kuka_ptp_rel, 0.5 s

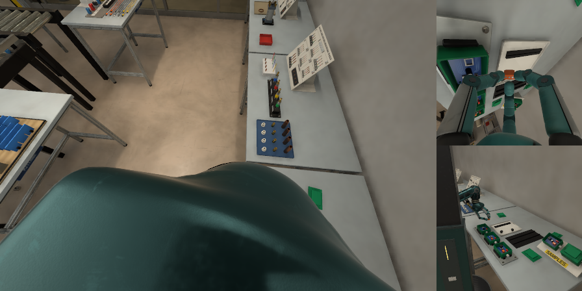R joints 66 -15 123 -5 -112 25, 137 -271 102, -10 -61 -78, 3 -79 61, 15, tips 0 -18 153, 16 9 152, -9 5 149. Torso joints 836. Base. Camera 86 26 859, 39 19 -90, 43 -90 0

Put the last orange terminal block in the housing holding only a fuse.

PTP_REL {A1 -1.35, A2 -7.34, A3 1.97, A4 -19.42, A5 6.22, A6 -31.96}
GRIP(0.1)
